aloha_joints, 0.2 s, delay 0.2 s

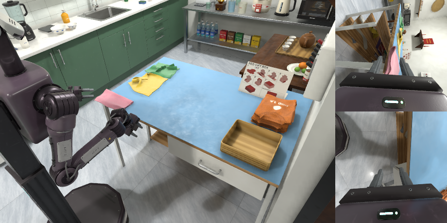R joints -25 1 11 131 -41 -76 -57, 398 -235 857, 46 0 -89, 89 0 46, 46. L joints -9 35 9 76 -42 24 96, 536 357 824, 82 -52 -23, 10 -27 96, 49. Torso joints 750. Base. Camera -207 -957 1739, 60 49 -63, 59 -80 -6
[-0.158, 0.615, 0.165, 1.322, -0.734, 0.410, 1.670, 0.45, -0.433, 0.011, 0.199, 2.282, -0.709, -1.321, -0.988, 0.42, 0.750, 0.000, 0.000, 0.000]

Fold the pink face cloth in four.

[-0.205, 0.402, 0.238, 1.369, -0.553, 0.360, 1.661, 0.45, -0.433, 0.012, 0.198, 2.282, -0.709, -1.322, -0.987, 0.42, 0.750, 0.000, 0.000, 0.000]
